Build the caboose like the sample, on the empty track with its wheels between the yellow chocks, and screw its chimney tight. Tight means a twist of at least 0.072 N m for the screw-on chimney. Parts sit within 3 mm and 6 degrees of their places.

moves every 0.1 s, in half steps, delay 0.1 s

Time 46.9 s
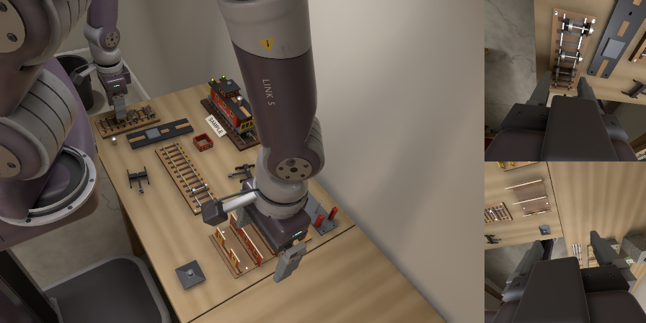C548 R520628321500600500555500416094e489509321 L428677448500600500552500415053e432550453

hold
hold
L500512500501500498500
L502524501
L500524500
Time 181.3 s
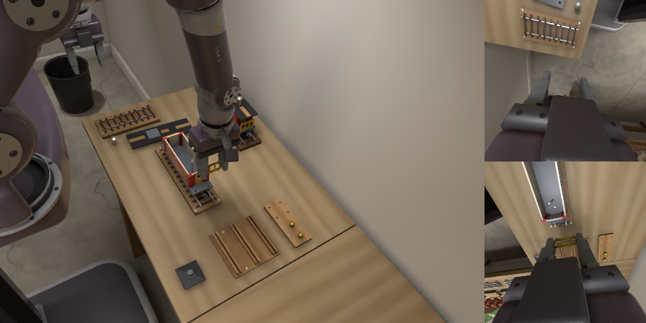C548 R495659385500600500583500555043e478538364 L411650457500600500416500446058e409523454

R496562498
R500544496
R497522497
hold
R499498497
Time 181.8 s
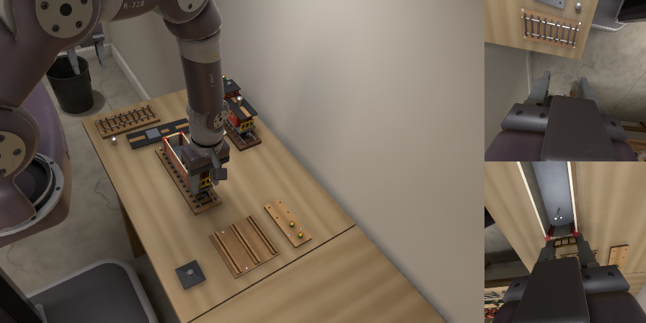C548 R493673385499600500584500555043e480549368 L411650457500600500416500446058e409523454

hold
hold
hold
hold
hold
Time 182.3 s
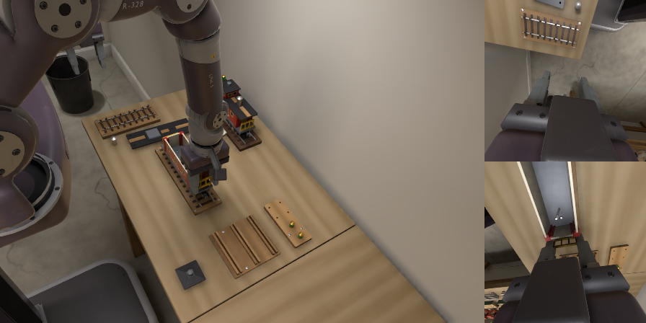C548 R492673385500600500584500555043e480549368 L411650457500600500416500446058e409523454

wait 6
R498500499
R495502502
R495504502
R497504501
R498504499
R499504497
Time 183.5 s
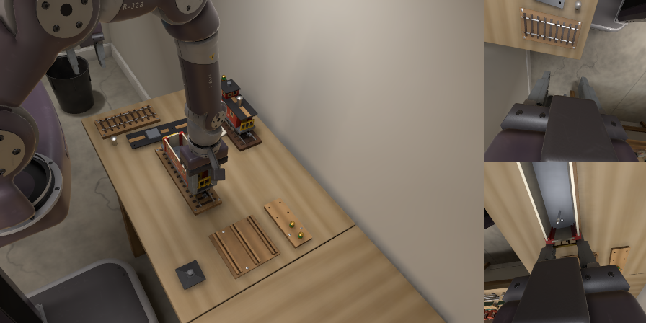C548 R492674385500600500584500555043e479550369 L411650457500600500416500446058e409523454

R499504497
R501504498
R499506497
R499504497
R498502499
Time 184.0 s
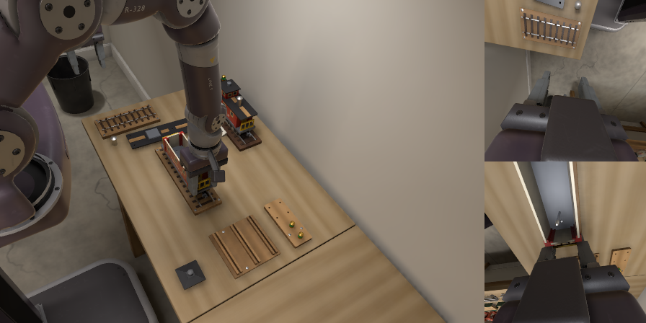C548 R492675385500600500583500555043e480552369 L411650457500600500416500446058e409523454

hold
R499498497
hold
hold
hold
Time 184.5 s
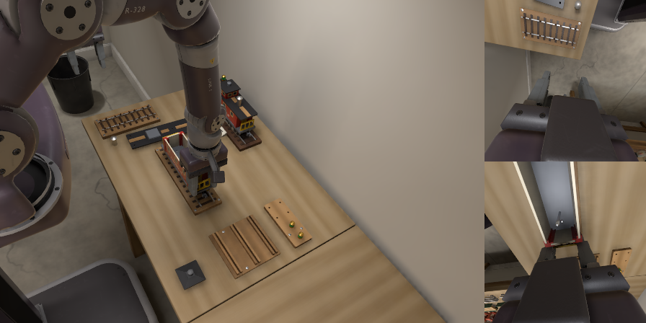C548 R492676385500600500583500555043e480552370 L411650457500600500416500446058e409523454

hold
hold
R501498498500500500518
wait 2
R498500499
R498498499
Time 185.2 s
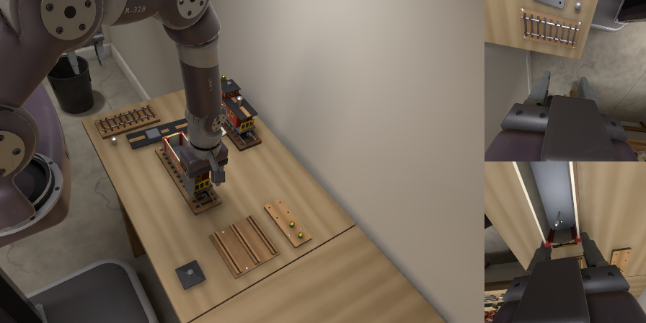C548 R492676385500600500584500555061e480552370 L411650457500600500416500446058e409523454

R499486497
R499470497
R499454497
R500444496 L502500496500496500508
R505436480 L520510490500482500500
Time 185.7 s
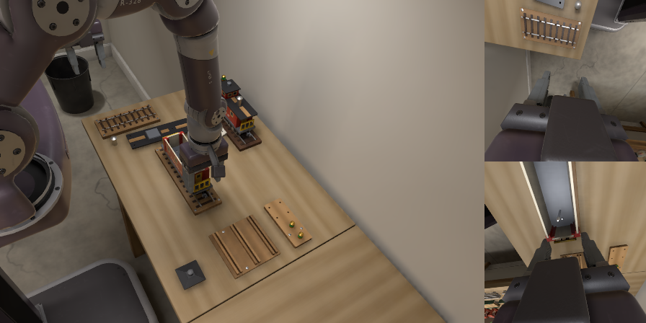C548 R492670385500600500584500555061e478547368 L411650457500600500416500446058e409523454

R511436461500500500500 L541524483500462500500
R521454435 L560536475500444500500
R526474411 L573542470502432501500
R529482399 L580546469502426501500
R528484396 L580548469501426498500
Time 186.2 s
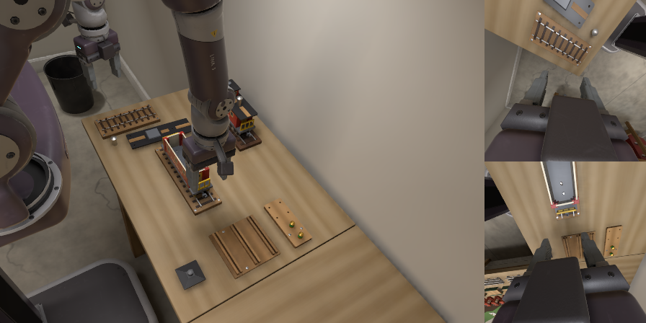C548 R496657373500600501583500555061e480534357 L423657453500600500442500418066e423531452

R527484398 L578548470501426498500
R527484398 L577548472501426498500
R527486398 L579548472501426498500
R527486398 L579548472501428498500
R526486404 L571546475501434498500
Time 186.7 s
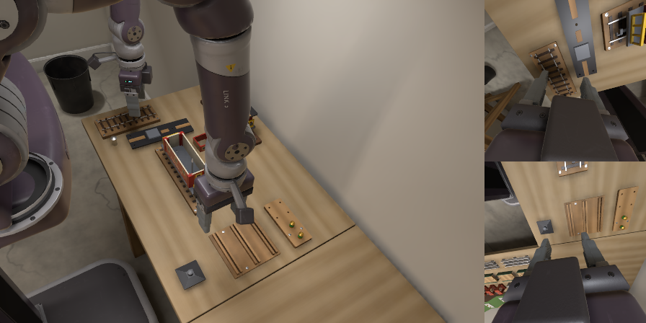C548 R504653346500600501583500555061e487529338 L445671445499600500508500400066e442544442

R524486414 L560546479501444498500
R518490433 L539540487501462498500
R511492452 L521530497501480498500
R505496476 L510516502
hold
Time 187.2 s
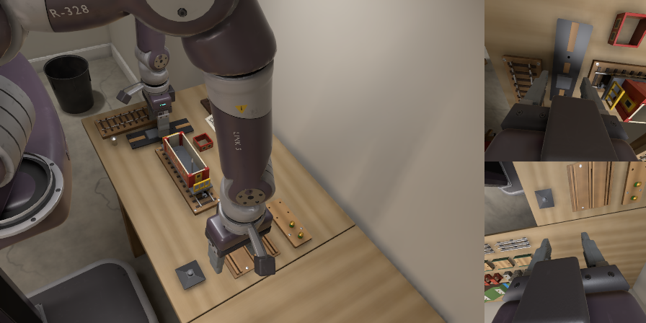C548 R511650327500600501583500555061e489527323 L458682440500600500549500413066e450556435

hold
hold
hold
hold
hold
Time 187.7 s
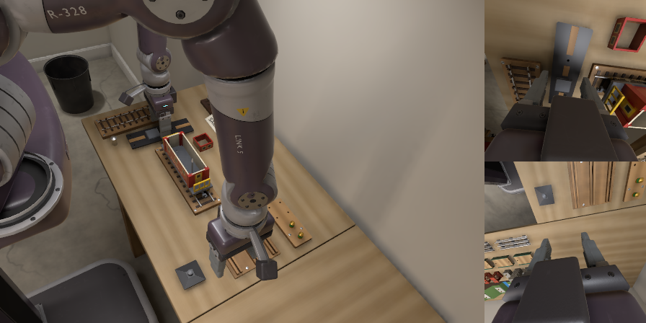C548 R511650326500600500584500555061e489527323 L459683440500600500549500413066e451557435

hold
R496498500 L495498502
hold
R497498501
hold
L498500499
L498502499
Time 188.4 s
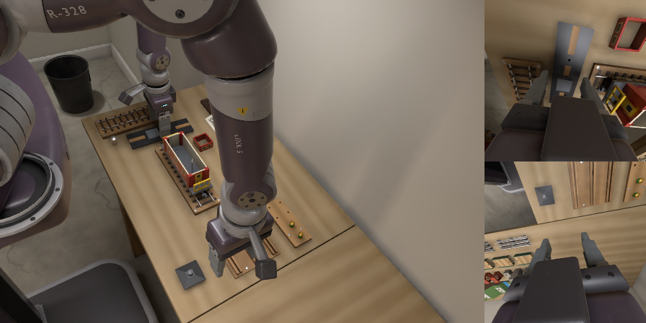C548 R511650326500600500584500555061e489527323 L458683441500600500549500413066e450557436

L499514497
L497528497
L495530496
L496522498499500497500
hold
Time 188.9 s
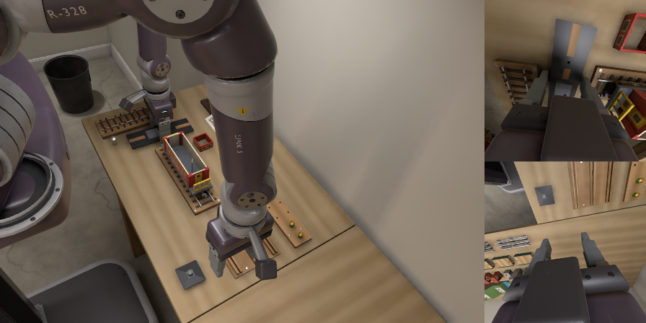C548 R511650326500600500584500555061e489527323 L458688440500600501549500413066e451562436

L497502501
hold
hold
L498498499
L498498499498500499460
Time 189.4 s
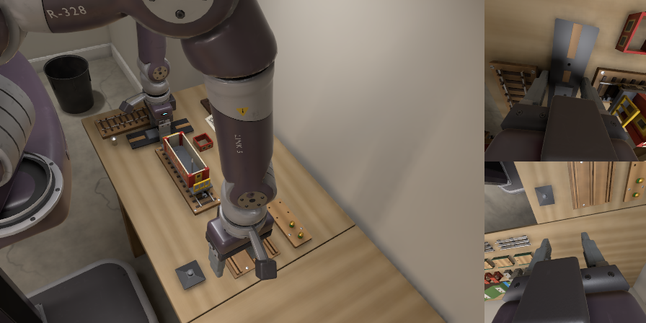C548 R511650326500600500584500555061e489527323 L458690440501600501549500413066e451563436

L498498499500500500460
L498498499500500500490
L498498499500500500490
L497498501500500500490
hold
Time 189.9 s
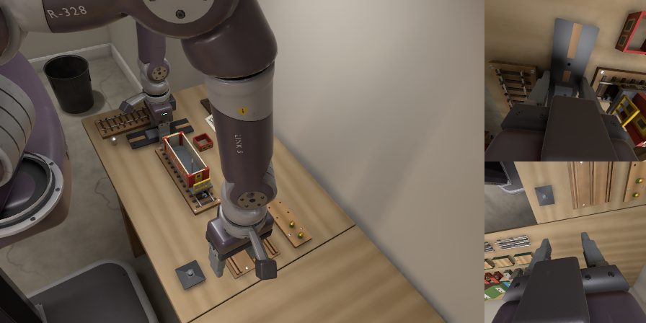C548 R511650326500600500584500555061e489527323 L458690440500600500549500413057e451563436

Le488504492
Re504500502 L498498499e486502491
Le488504492
hold
hold
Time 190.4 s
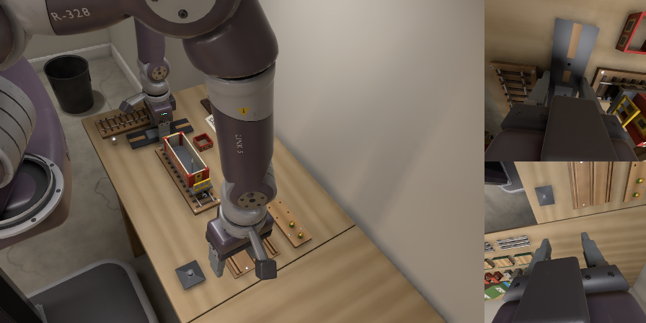C548 R511650326500600500584500555061e490527323 L458690440501600500549500413057e449564435

hold
hold
L500468500
L500436500
L498412499
L499398497500502500500
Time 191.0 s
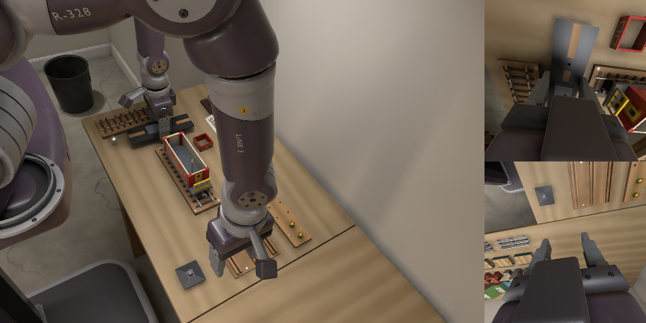C548 R511650326500600500584500555061e490527323 L458683440501600500549500413057e448557434

L505394494500512500500
L516404485499524502500
L536432466499548502500
L552462449499572502500
L561478440500584500500
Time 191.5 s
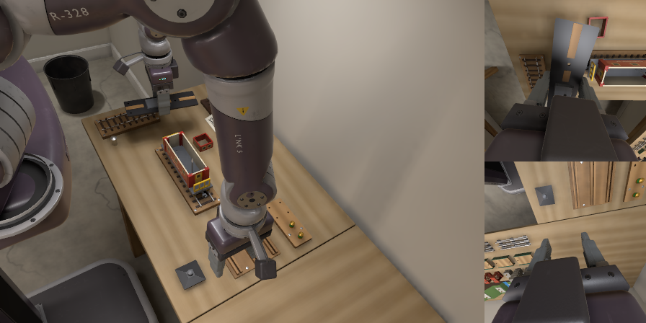C548 R511650326500600500584500555061e490527323 L462659437501600501531500405057e444535427

L563482439498588499500
L562484438498588499500
L559486439498586499500
L560486442498586499500
L556490444498582499500
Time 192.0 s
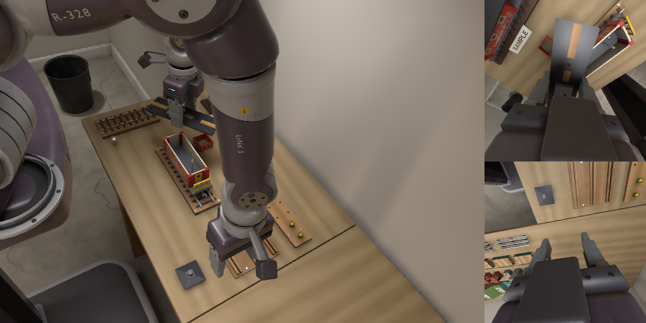C548 R511650326500600500584500555061e489527323 L479654421500600500454500411057e449535413

L547510456498566499500
L532532469501546498500
L516540485501524498500
L503536495
L497522501
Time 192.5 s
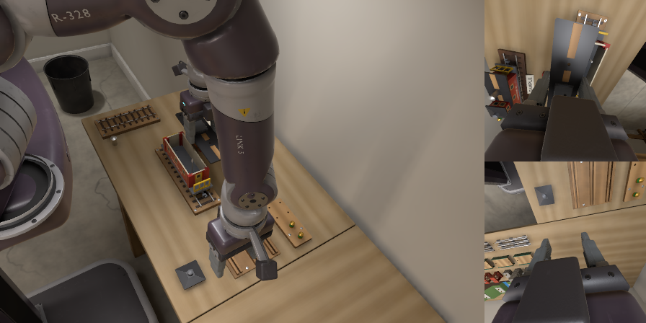C548 R511650326500600500584500555061e489527323 L490659410499600500415500447057e455542406

hold
hold
hold
hold
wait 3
L483498490498500499500
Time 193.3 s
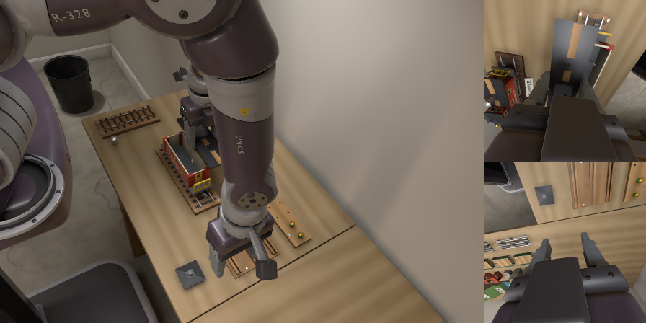C548 R511650326500600500584500555061e490527323 L490662410500600500415500447057e455545406

L467498480
L459498474
L458498476
L466500482498498499500
L475500486
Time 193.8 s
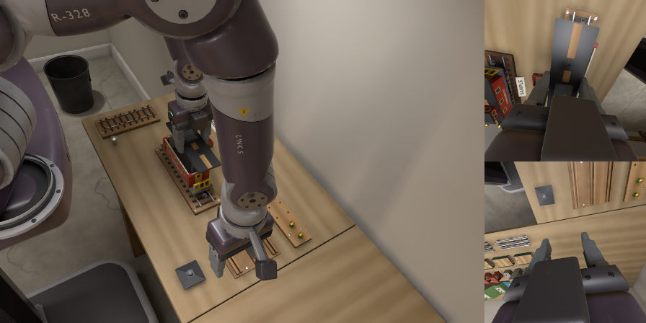C548 R511650326500600500584500555061e490527323 L483662406500600500415500447057e454542403

L485500493500500500500
hold
hold
hold
L498500499
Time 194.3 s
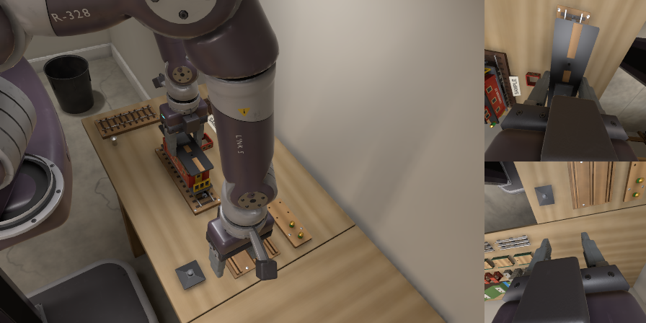C548 R511650326500600500584500555061e490527323 L480662404501600499415500447057e453541402

L498504499
L497504501
L497504501
L497506501
L497506501
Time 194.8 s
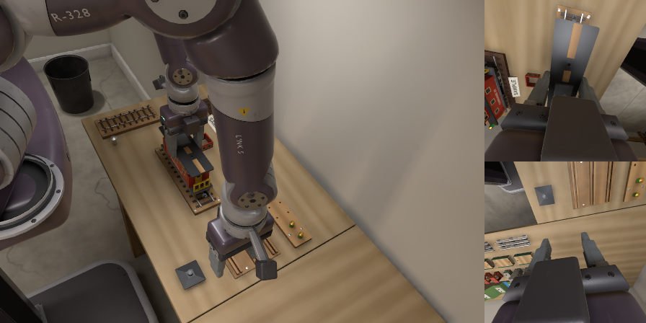C548 R511650326500600500584500555061e490527323 L480664404501600499416500447057e454542402

L497506501
L497508501
L497510501
L497510501
L497508501
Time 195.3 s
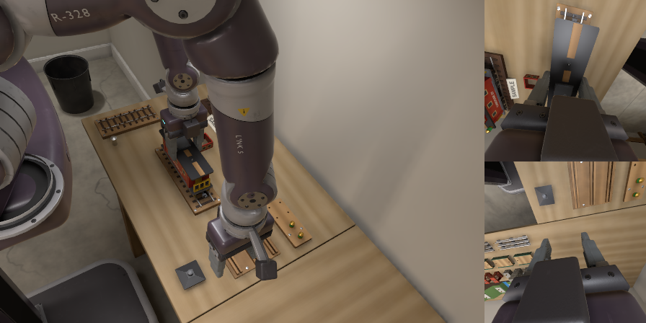C548 R511650326500600500584500555061e490527323 L480667404501600499416500447057e455544402

L498508499
hold
L497498501
hold
L497498501
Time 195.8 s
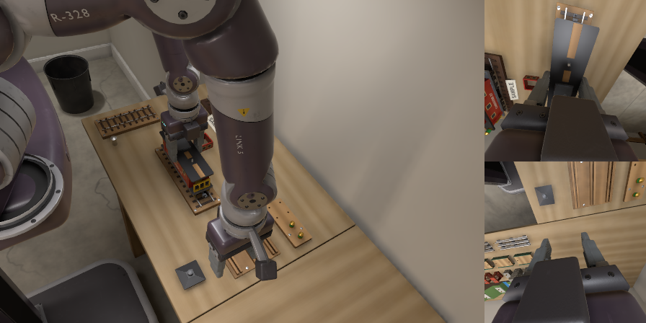C548 R511650326500600500584500555061e490527323 L481668404501600499415500447057e455546402

hold
hold
hold
L496498500500500500510
hold
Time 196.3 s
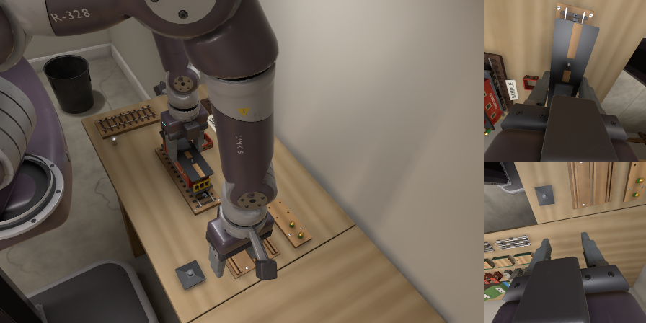C548 R511650326500600500584500555061e490527323 L480668404501600499415500447057e455546402

L498498499
hold
hold
L497482501
L495464502
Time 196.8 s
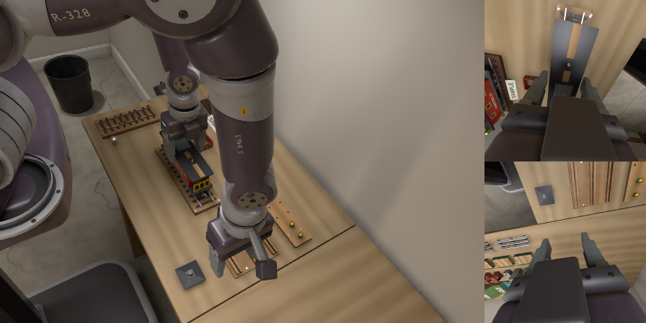C548 R511650326500600500584500555061e490527323 L480667403500600499415500447067e455546402

L478458510500494500500
L456464519500486500463
L430476532500480500500
L414490539500476500500
L406498542500474500500
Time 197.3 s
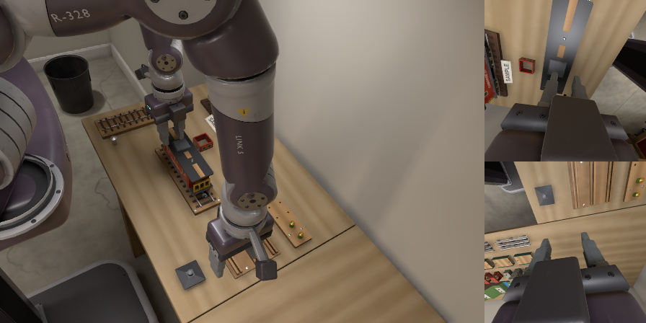C548 R511650326500600500584500555061e490527323 L470659408501600499422500437030e450536405

L405500544501472503500
L406512542501472503500
L405530540500474500500
L411548536500476500500
L420558531499478502500
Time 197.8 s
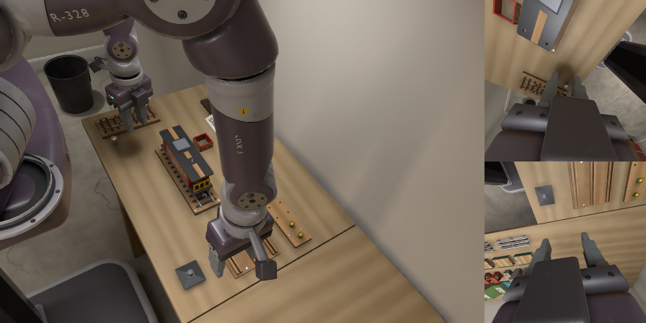C548 R511650326500600500584500555061e490527323 L445663419501600500440500420030e443536417

L431562530502480501500
L437560526502482501500
L451550519502488501500
L471538511502494501500
L487522505
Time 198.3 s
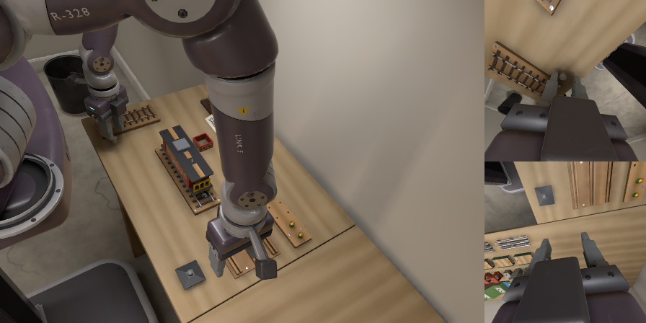C548 R511650326500600500584500555061e490527323 L430678426500600500453500412030e440552432

L496508500501498498500
hold
hold
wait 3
L500498500
hold
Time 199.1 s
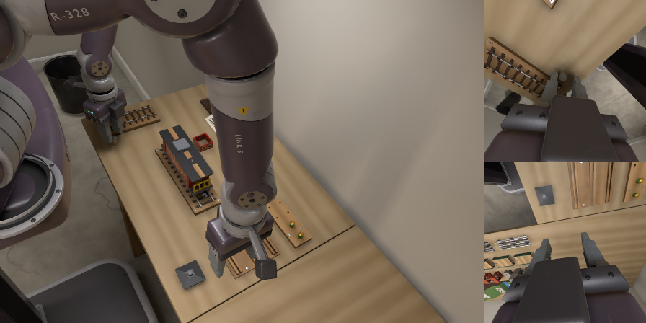C548 R511650326500600500584500555061e490527323 L429680426501600500454500411030e440555433

hold
hold
L497514505
L496528509
L495530506
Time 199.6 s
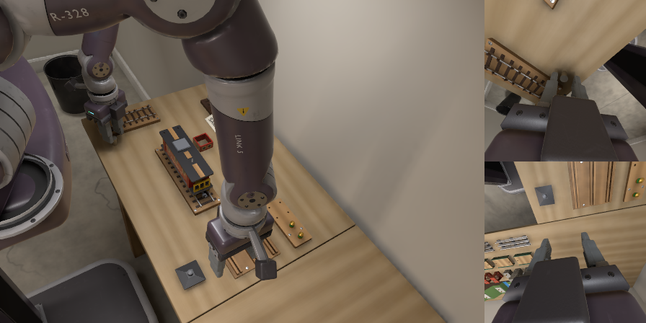C548 R511650326500600500584500555061e490527323 L429682427501600500454500411030e440556434

L497524503
hold
L498502499
hold
L498498499500500500470
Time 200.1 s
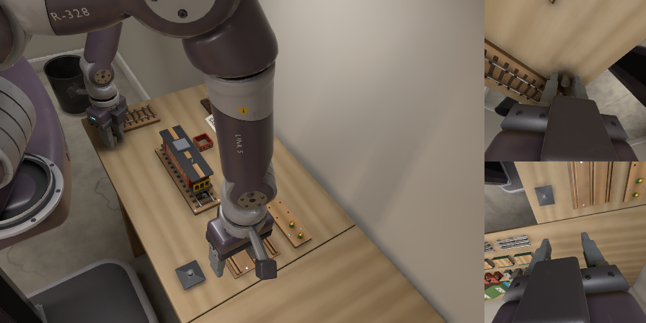C548 R511650326500600500584500555061e490527323 L429687428501600500454500411030e440562435

hold
hold
hold
hold
L498500499
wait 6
L497500501
hold
hold
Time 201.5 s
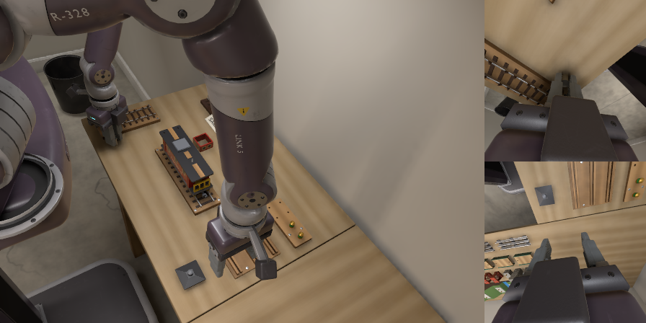C548 R511650326500600500584500555061e490527323 L429687428501600500454500411016e440562435

L498500499
hold
Le514504504
Re498500499 L498498499e516502508
Re496500498 L501476498500496500500e514478504
L503448497500490500500
L521436488500466500500
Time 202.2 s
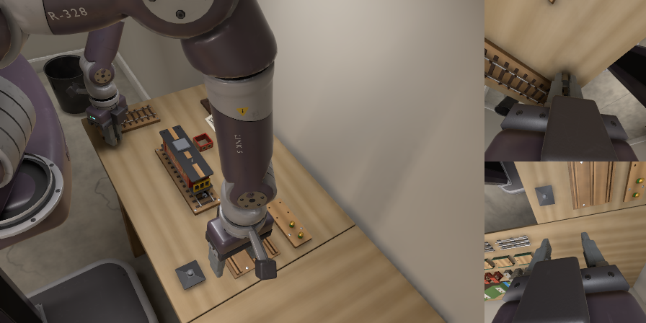C548 R511650326500600500584500555061e489527323 L429685428500600500455500411016e442560436

L540436475500438500500
L554444468500420500500
L554454468498416499500
L556458469498416499500
L556458469498414499500
